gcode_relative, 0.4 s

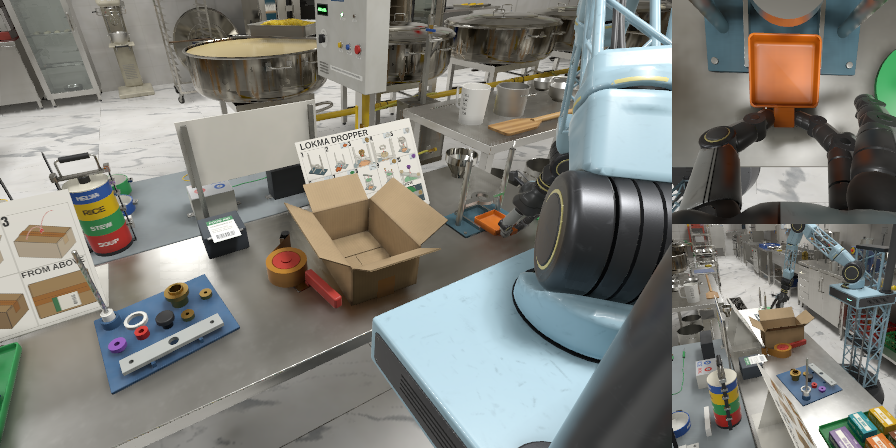R 474 -453 838, 33 -2 -94, -3 -100 1, 22, tips 0 -23 175, 30 100 175, 0 21 177, -30 98 175. Camera -86 406 1470, 74 -37 -56, -46 -89 -3

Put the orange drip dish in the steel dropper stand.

G91 G1 X42.6 Y0.2 Z-2.5 A0.0 B0.0 C0.0 S7.1
